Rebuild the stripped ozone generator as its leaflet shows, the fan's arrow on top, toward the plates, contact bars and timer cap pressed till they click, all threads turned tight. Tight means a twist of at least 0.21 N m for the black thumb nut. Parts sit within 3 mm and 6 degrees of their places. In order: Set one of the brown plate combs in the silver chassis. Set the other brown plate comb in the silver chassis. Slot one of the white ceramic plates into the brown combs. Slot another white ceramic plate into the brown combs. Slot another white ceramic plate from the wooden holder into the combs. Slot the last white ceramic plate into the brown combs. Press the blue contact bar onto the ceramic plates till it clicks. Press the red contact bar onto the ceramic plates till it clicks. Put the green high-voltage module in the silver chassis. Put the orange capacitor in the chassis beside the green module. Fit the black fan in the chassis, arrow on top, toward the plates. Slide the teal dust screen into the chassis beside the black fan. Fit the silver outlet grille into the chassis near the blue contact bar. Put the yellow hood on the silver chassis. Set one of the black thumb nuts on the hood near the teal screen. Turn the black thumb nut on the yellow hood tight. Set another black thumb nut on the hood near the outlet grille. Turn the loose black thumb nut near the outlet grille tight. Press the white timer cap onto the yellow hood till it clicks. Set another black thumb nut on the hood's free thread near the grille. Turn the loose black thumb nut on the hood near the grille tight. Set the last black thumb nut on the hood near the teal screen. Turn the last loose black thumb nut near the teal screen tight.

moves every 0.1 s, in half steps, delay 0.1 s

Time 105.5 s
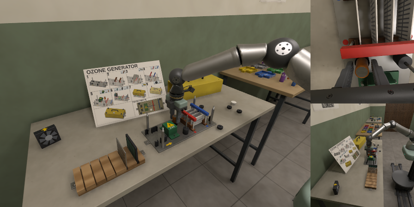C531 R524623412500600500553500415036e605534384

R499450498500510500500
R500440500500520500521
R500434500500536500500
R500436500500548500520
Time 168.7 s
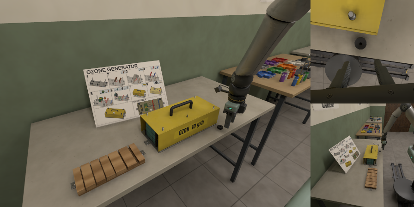C531 R587619397500600500569499572048e588483350

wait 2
R492504507
R482508516
R472516524
R471522527498500501500
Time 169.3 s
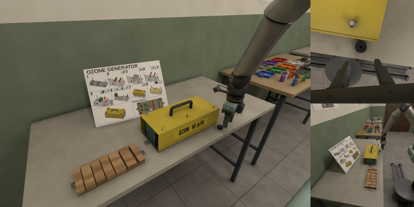C531 R585620399500600500569500572048e587484351

R479530520
R491536509
R497532503e505520522
R500524500e508514516
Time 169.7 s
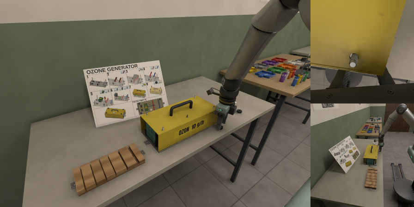C531 R580626403500600499569500572048e584491356

R502512499e503506508
R500504500
hold
hold
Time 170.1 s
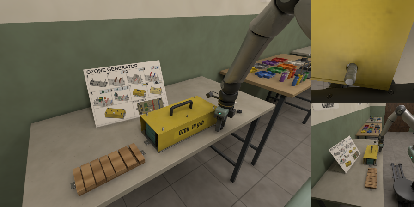C531 R580630403500600500569500572048e584493358

R500500500501500502460
R500500500501500502460
R500500500500500500466
hold
